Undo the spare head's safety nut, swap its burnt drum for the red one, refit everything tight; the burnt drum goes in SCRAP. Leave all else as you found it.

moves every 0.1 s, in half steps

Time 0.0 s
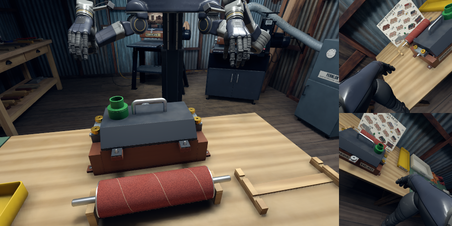C529 R420535433500600500500500400096t515488623i521606624m504606625r487607622l472604602e387535508 L556537419500600500500500600096t515512623i521394624m504394625r487393622l472396602e608529485

R501498502 L501498502
hold
Ri501500500r500489501l500498501
Ri502500500m501500500r500458494l502476507
Ri502500500m502500500r502437467l506446496
Rm502500500r503449447l507439468
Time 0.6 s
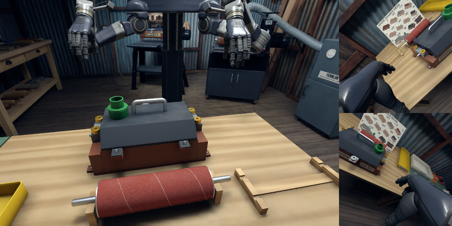C529 R420535433500600500500500400096t515488623i523605624m505606625r488562613l474577609e387535508 L556537419500600500500500600096t515512623i521394624m504394625r487393622l472396602e608529485

Rr502477457l505461455
Rl501489465
Rl500500486
Rr500500498l501500496
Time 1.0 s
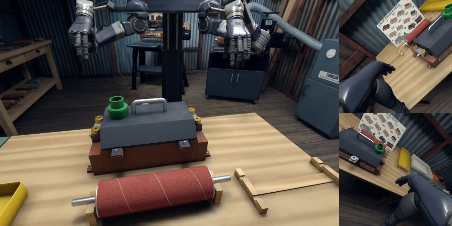C529 R420535433500600500500500400096t515488623i523606624m506606625r490539571l478538563e387535508 L556537419500600500500500600096t515512623i521394624m504394625r487393622l472396602e608529485

R502494504r500500498l501500498 L502496504
R502482504r500500498l501500498e502484499 L502484504e500484500
R501466502r500500498e502468499 L501466502e500466500
R501454502l500500499e501456497 L501454502e499456498
